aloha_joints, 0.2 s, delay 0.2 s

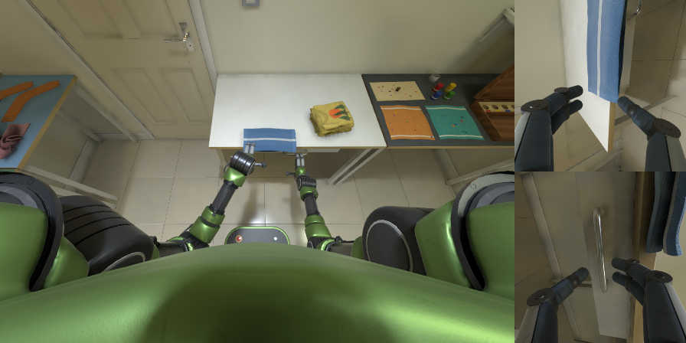R joints 4 -7 73 6 -27 -8, 577 -241 701, 98 0 -19, 19 0 98, 33, tips 0 -26 145, 12 24 147, -12 24 147. L joints -30 -6 114 -7 -91 21, 520 30 871, 84 -12 -53, -53 7 -85, 50, tips 0 34 145, 12 -33 147, -12 -33 147. Torso joints 619. Base. Head 0 66. Camera 92 -1 1602, 41 0 -91, 0 -100 0
[-0.531, -0.110, 1.981, -0.116, -1.580, 0.372, 0.39, 0.000, 0.034, 0.145, 0.012, -0.033, 0.147, -0.012, -0.033, 0.147, 0.068, -0.122, 1.281, 0.097, -0.478, -0.140, 0.26, 0.000, -0.026, 0.145, 0.012, 0.024, 0.147, -0.012, 0.024, 0.147, 0.619, 0.000, 0.000, 0.000, -0.001, 1.152]

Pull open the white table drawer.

[-0.531, -0.111, 1.982, -0.117, -1.580, 0.372, 0.39, 0.000, 0.034, 0.145, 0.012, -0.032, 0.147, -0.012, -0.033, 0.147, 0.060, -0.039, 1.183, 0.088, -0.464, -0.126, 0.26, 0.000, -0.026, 0.145, 0.012, 0.024, 0.147, -0.012, 0.024, 0.147, 0.619, 0.000, 0.000, 0.000, -0.001, 1.152]
